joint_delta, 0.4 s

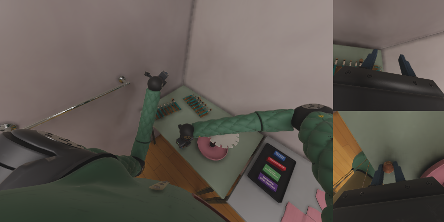R joints 76 20 -121 116 -120 66 -128, 479 44 784, 0 0 -100, 82 -57 0, 27. L joints 12 3 3 126 -6 -70 59, 776 323 1102, 91 18 -37, 41 -55 73, 60. Torso joints 810. Base. Camera 134 30 1564, 59 25 -77, 38 -92 0

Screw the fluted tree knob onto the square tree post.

R572521546576576545506497 B500500500
